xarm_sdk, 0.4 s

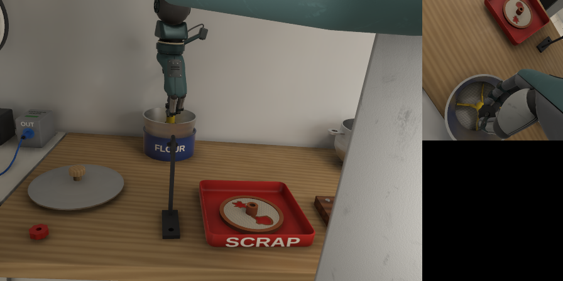R 627 42 132, 60 -4 -80, -80 5 -60, 19, tips 16 30 124, 24 65 125, 6 65 125. Camera -205 274 384, 86 -36 -37, -36 -93 9
arm.set_servo_cartesian([626.7, 42.0, 131.6, -142.8, 0.0, -93.4])
arm.set_gripper_position(170)
arm.move_thumb(15.5, 30.4, 124.2)
arm.move_index(23.8, 64.5, 125.2)
arm.move_middle(6.1, 64.8, 125.3)

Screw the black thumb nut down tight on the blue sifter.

arm.set_servo_cartesian([624.6, 44.6, 131.8, -142.7, 0.4, -131.3])
arm.set_gripper_position(10)
arm.move_thumb(16.2, 41.2, 121.1)
arm.move_index(22.7, 57.4, 123.3)
arm.move_middle(6.2, 57.6, 122.3)
